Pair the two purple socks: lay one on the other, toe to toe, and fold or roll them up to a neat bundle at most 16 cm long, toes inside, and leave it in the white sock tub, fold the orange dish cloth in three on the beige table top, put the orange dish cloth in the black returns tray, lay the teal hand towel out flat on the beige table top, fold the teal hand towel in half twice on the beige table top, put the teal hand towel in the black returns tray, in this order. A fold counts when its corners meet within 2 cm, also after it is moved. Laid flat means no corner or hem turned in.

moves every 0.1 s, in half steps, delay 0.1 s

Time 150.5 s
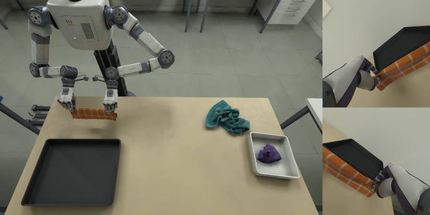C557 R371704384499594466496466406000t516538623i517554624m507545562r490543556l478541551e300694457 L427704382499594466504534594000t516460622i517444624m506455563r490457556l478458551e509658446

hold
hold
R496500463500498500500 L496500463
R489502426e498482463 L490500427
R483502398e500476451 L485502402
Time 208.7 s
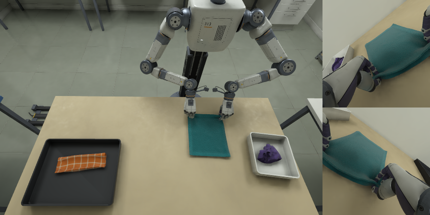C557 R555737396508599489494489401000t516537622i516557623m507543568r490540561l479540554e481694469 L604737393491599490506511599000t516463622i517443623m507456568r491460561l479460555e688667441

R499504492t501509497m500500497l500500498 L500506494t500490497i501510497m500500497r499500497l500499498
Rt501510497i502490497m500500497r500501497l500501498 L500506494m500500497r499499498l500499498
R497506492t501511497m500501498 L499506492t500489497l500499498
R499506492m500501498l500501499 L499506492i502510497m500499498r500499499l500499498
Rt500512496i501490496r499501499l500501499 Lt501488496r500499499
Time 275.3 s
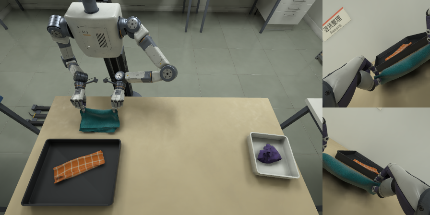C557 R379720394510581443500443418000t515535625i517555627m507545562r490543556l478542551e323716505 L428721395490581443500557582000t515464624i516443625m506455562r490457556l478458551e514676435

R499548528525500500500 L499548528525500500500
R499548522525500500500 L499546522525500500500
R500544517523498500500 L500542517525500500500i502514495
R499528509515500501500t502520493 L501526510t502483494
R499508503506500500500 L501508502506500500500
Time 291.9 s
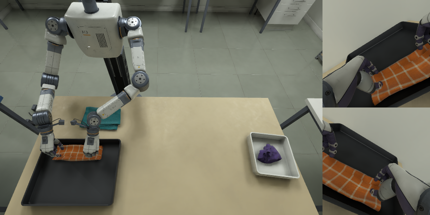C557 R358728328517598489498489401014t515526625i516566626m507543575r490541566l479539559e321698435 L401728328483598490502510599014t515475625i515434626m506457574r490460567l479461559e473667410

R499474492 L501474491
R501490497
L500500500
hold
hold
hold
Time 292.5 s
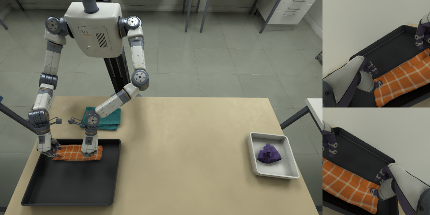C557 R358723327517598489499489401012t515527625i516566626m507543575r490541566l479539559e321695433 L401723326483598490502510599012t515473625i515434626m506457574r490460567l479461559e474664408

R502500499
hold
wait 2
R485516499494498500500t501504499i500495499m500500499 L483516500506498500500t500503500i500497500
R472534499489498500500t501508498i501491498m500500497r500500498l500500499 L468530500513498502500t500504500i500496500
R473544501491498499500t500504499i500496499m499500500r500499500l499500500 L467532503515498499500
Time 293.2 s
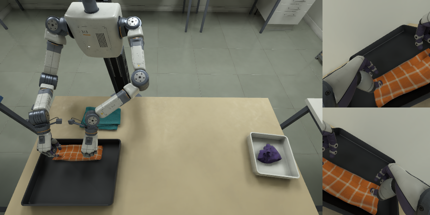C557 R357724327517598488499488401011t515528625i516565626m507543574r490541566l479539559e321696433 L400724326483598491501509600013t515473625i515433626m506457574r490460567l479461559e472664408

R481540500494498500500t500507498i500494498m500500499r500500499l500500499 L479526501508498499500
R491536499t499497501i499504501m500500502r500500501l500500501 L492520501
R500532500t500499501i500502501m500500501 L500516500
R503522503t500500501i500499500 L502510499500500500500
R499508504i500498501
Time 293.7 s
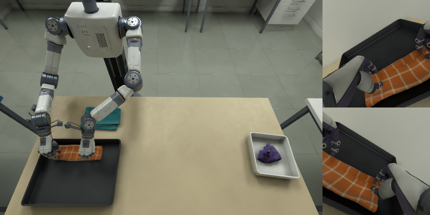C557 R353734327517597483501483401005t515532624i516561625m506543574r491540565l479539559e320699437 L396731327483598498500502600018t515477625i515430626m506457574r490460567l479461559e464666408

R498500505t500504499i500496499m500500499l500500499
R499502504t500503501i500498501m500501500l501500500
R501502504t500503500i501496499
R501500504t501510497i502490497m500500498r500500498l500500498
R500502506502500499500t501518493i503481492m500500497r500500497l500500497
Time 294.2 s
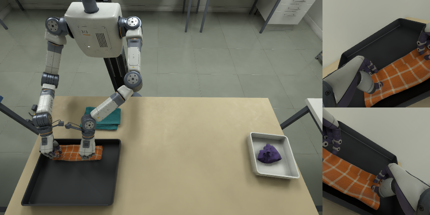C557 R353735328517597483500483401000t515537624i516557625m506544574r491540566l479539559e320699439 L395731327483598498500502600018t515477625i515430626m506457574r490460567l479461559e464667408

Rt502517493m500500497
R499500503502500499500m500500497r499500497l501501497
R500498500m500500497r499500497
R501492496m500500497l500501498
R500488494m500500497r500501497l500500498
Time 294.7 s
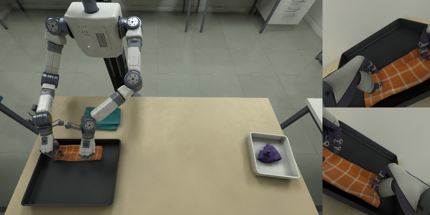C557 R353735329518597485500484401000t516540623i517553624m506544569r490540561l479540555e319699439 L395731327483598498500502600018t515477625i515430626m506457574r490460567l479461559e464667408

R501490496m500500497l500500498
Rm500500497r500501497l500501498
Rm500500497l500501498
Rm500500497r500501498
Rm500501498l500501499
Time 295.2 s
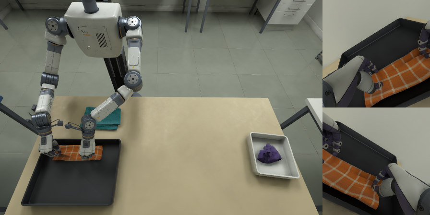C557 R353734328518597485500484401000t516540623i517553624m506544564r490541557l478541552e319699438 L396731327483598498500502600018t515477625i515430626m506457574r490460567l479461559e464667408

Rr500501499
Rr500501499
hold
L498498501
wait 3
L500510500
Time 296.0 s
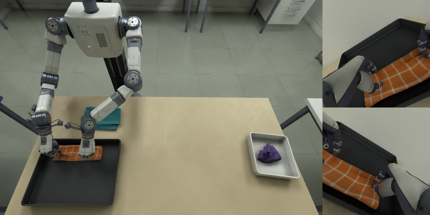C557 R353734328518597485500484401000t516540623i517553624m507545563r490543556l478542551e319699438 L395731327483598498500502600018t515477625i515430626m506457574r490460567l479461559e464667408

L500518500
L501522502
R499498498 L500520500
R499498490498500501500
R500496481496500499500 L500506500
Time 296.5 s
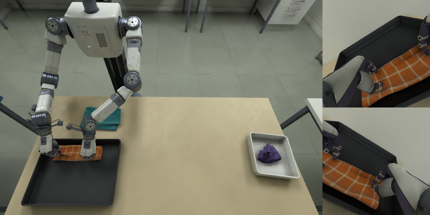C557 R353733328517597484500484401000t516540623i517553624m507545563r490543556l478542551e319699438 L395735327483598498500502600018t515477625i515430626m506457574r490460567l479461559e462669409

R501500478494500500500 Lt500500499
R500504481492500501500
R500506489
hold
hold
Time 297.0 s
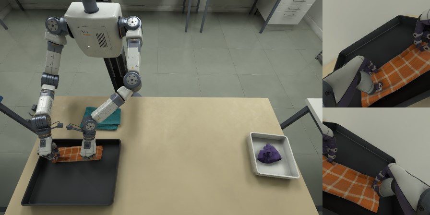C557 R353734323517596480501479402000t516540623i517553624m507545563r490543556l478542551e321698436 L395736327483598498500502600019t515477624i515430626m506457574r490460567l479461559e462669409

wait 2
R499500492 Lt500500501
R499500485
R500498483
R501500485
hold
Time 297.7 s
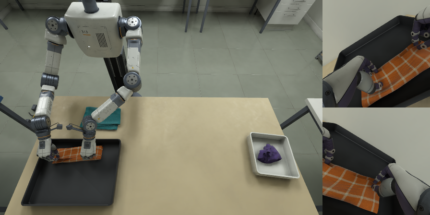C557 R353733321517596480501479402000t516540623i517553624m507545563r490543556l478542551e322697434 L395735327483598498500502600018t515477625i515430626m506457574r490460567l479461559e462669409

R499500496
hold
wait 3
R501504496496500499500
R500508494491500499500 Lt501500499
R500512494487500500500
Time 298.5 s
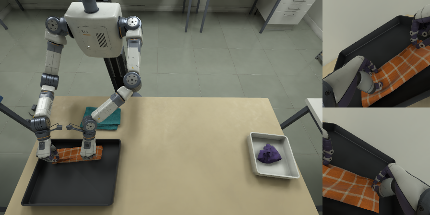C557 R353733320517596479501478402000t516540623i517553624m507545563r490543556l478542551e323696433 L395735327483598498500502600018t515477625i515430626m506457574r490460567l479461559e462669409

R499512498487500500500t501515494i502486494
R500508500489500500500t501512496i502489496
R499500498491500499500t501511496i502490496 Lt499500500
R501498496494500500500t500507498i501494498m500500502r500499502l500499501 Lt499500501
R501500496494500500500t500499500i500502500m500499504r500498507l501497503
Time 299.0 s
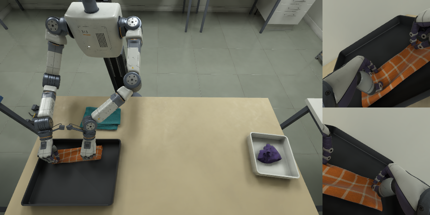C557 R353735319518594469501469405000t516539623i517553624m507545563r490543556l478542551e323699436 L395736327483598498500502600018t516476624i515430626m506457574r490460567l479461559e462669409

R501500496494500500500t499494501i498507501m500498509r500498506l501498505
R499500496494500500500t499491501i498510501m500499505 Lt499501500
R500498494494500500500r500500502l500500503
R501498496494500500500t499492500i499506500m500500502r500500502
R501500496494500500500t500493500r500500502l500500502
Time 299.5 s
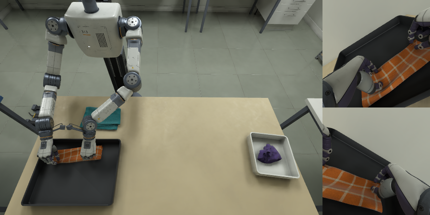C557 R353734317517591463501463407007t515532624i515563625m507544570r490541563l478540557e323700437 L395736327483598498500502600018t515476624i515430626m506457574r490460567l479461559e462669409

R501498496494500500500t500494500i500502500r500500502 L500500500
R499490498t500495500m500500502r500500502l500500502 L502492499
R499480498 L501480497
R497470497504500499500t500500501 L499468498
R494462496510500499500t500502500 L498460501e512476492
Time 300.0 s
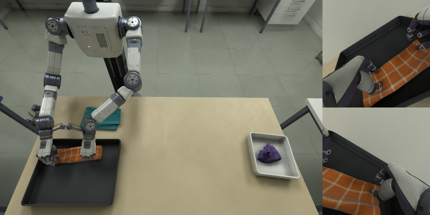C557 R353732316517590460501460409014t515525624i515565625m507544574r490540566l478539559e323700438 L396734327483598498500502600018t515477624i515430626m506457574r490460567l479461559e463668409

R492458494515500499500t500503500 L500456500
R489460493515500501500 L500456500
R494474494 L500472500
L500490500
hold
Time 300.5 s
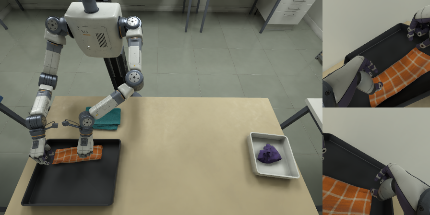C557 R351723315518594469501469405012t515527624i515565625m507544574r490540566l478539559e321695433 L395724327483598498500502600019t515477624i515430626m506457574r490460567l479461559e466663407

R500500500
R501498504 L501498504
R508486523503500501500 L511486519
R518474547507502502500 L523472536499500498500
R529466570510502503500e481518530 L537462557499500496500
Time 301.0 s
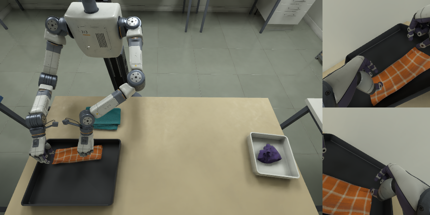C557 R352721318517594471501470405012t515528624i515565625m507544574r490540566l478539559e320695433 L397722330483598498500502600019t515477624i515430626m506457574r490460567l479461559e468663407

R537466587510502505500e480520534 L544462572499500496500e582482512
R539478594510500505500 L549474578499500496500e582486518
R541490598512500504500 L550488582500500494500e578492524
R541496598514500504500 L550498582500500494500e571498526
R542498597514500504500 L550500582501500496500e567500529
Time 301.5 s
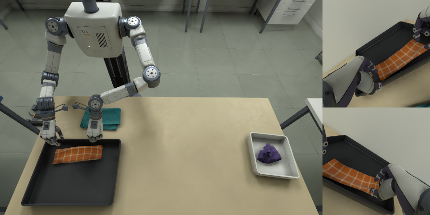C557 R363715345513597480500480402012t515528624i515565625m507544574r490541566l478539559e316702445 L410715351487599496500504600019t515477624i515430626m506457574r490460567l479461559e492660412

R543504599513500506500 L550504582501500496500e564502533
R541508600513500506500 L550508582498500494500e559504535
R541516598514500504500 L549516580498500494500e555506536
R540522596514500504500 L549520578501500496500e554508538
R535522583510500505500 L541520568501500496500e543508534
